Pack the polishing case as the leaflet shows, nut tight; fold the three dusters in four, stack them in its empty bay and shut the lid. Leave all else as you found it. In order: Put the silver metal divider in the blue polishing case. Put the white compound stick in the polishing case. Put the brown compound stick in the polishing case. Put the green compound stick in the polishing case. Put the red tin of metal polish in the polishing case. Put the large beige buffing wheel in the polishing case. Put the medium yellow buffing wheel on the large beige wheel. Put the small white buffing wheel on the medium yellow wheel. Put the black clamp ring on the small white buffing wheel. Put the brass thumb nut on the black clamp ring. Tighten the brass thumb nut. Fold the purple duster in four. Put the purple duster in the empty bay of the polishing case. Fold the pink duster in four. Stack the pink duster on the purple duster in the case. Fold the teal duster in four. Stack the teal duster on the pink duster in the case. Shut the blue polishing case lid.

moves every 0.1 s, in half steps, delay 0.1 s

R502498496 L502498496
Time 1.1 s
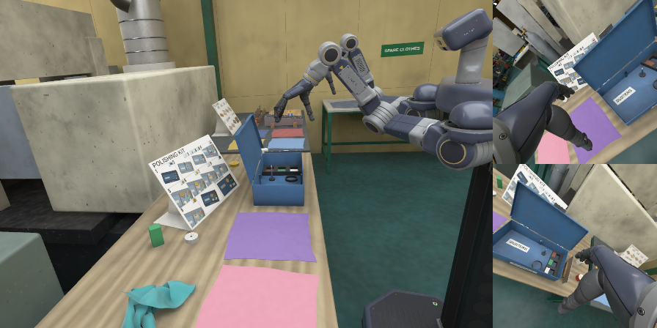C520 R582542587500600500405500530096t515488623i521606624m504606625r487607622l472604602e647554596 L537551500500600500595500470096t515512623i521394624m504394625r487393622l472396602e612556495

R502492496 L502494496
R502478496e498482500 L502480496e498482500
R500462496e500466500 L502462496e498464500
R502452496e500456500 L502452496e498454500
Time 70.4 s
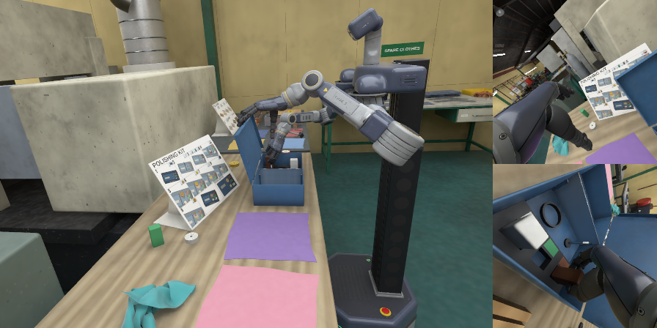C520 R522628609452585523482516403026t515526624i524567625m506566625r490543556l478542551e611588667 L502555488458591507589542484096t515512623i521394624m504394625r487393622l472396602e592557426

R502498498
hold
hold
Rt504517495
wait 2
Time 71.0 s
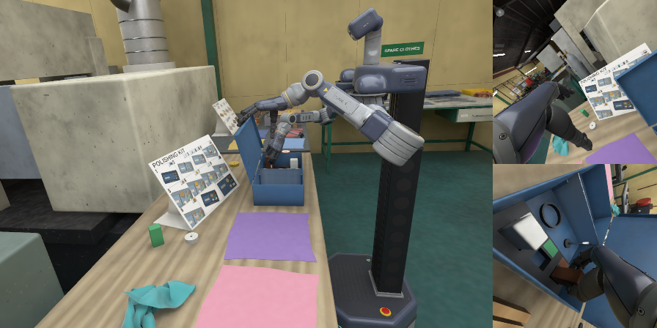C520 R522628609452585523482516403026t515526624i524567625m506566625r490543556l478542551e611588666 L502555488458591507589542484096t515512623i521394624m504394625r487393622l472396602e592557426

R502498500500502502500
hold
hold
R500500498
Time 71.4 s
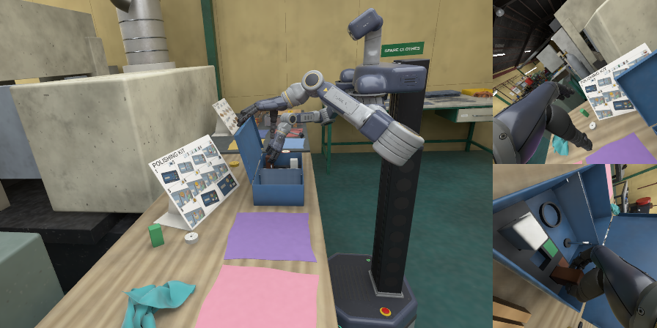C520 R522628609452584524481516403025t515526624i524567625m506566625r490543556l478542551e611588666 L502555488458591507589542484096t515512623i521394624m504394625r487393622l472396602e592557426

R500502498
R502502500
R502502500
hold
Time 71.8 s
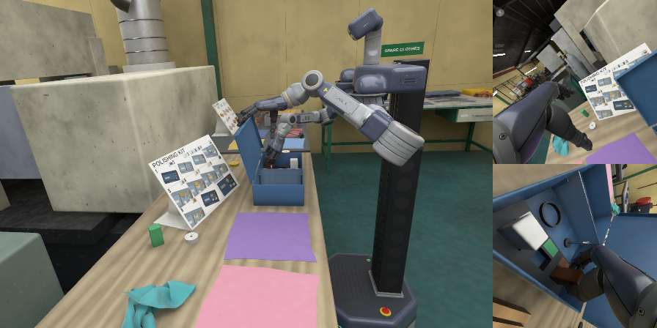C520 R522629609452584524481516403025t515526624i524567625m506566625r490543556l478542551e611588666 L502555488458591507589542484096t515512623i521394624m504394625r487393622l472396602e592557426

R502500498
hold
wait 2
R504500500
R504502500
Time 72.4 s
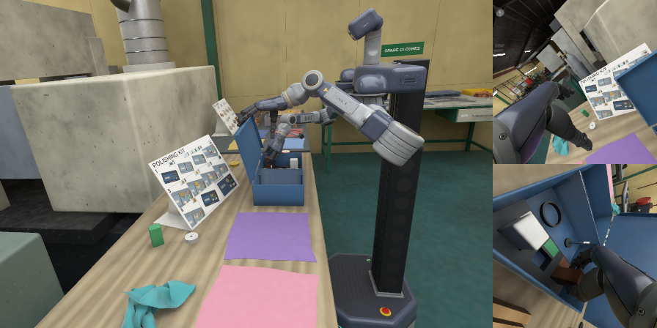C520 R522629609452584524481516403025t515526624i524567625m506566625r490543556l478542551e611588666 L502555488458591507589542484096t515512623i521394624m504394625r487393622l472396602e592557426

R504504500498502502500
R504506502
R504508502498500502500
R502508502
